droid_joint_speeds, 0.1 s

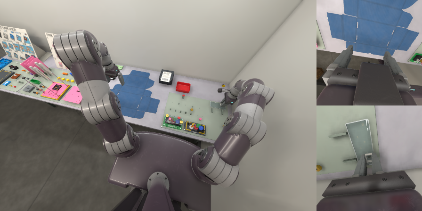R joints 22 59 16 57 0 48 68, 547 -380 25, -1 0 -100, 100 0 -1, 19. L joints 33 27 6 95 0 53 -33, 417 416 213, 0 0 -100, 0 -100 0, 94. Torso joints 698. Base. Camera 8 16 753, 48 12 -87, 24 -97 0

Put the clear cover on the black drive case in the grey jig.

[-0.01, -0.40, -0.06, 0.19, 0.00, 0.27, 0.01, 1.00, 0.00, 0.00, 0.00, 0.00, 0.00, 0.00, 0.00, 0.00, 0.000, 0.000, 0.000, 0.00]
